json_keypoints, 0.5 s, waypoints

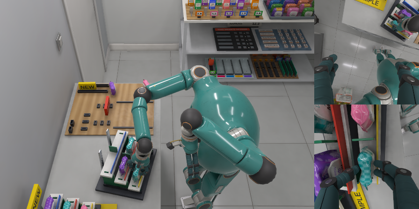R 445 78 126, 18 -10 -98, -86 46 -21, 31, tips 0 -25 145, 12 24 146, -12 23 146. L 279 323 522, 0 0 -100, 0 -100 0, 126, tips 0 75 145, 12 -74 147, -12 -74 147. Base. Camera 544 954 1543, -16 -67 -73, -97 25 -1
{"right": {"points": [423.1, 89.5, 243.0, 467.0, 66.0, 130.8, 422.7, 89.4, 120.3], "thumb": [0.0, -24.9, 145.1], "index": [11.5, 23.5, 146.3], "middle": [-11.5, 23.3, 146.4]}, "left": {"points": [279.2, 323.7, 642.1, 279.0, 250.4, 522.2, 279.3, 396.5, 521.9], "thumb": [0.0, 75.1, 145.4], "index": [11.5, -74.1, 146.5], "middle": [-11.5, -74.1, 146.5]}, "base": [0.0, 0.0, 0.000]}

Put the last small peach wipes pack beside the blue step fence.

{"right": {"points": [422.8, 88.9, 275.0, 468.3, 64.5, 163.2, 420.9, 89.6, 151.9], "thumb": [0.0, -27.4, 145.1], "index": [11.5, 26.2, 146.3], "middle": [-11.5, 25.8, 146.4]}, "left": {"points": [279.6, 322.8, 642.2, 279.6, 249.8, 522.1, 279.5, 395.9, 522.2]}, "base": [0.4, -0.1, 0.001]}
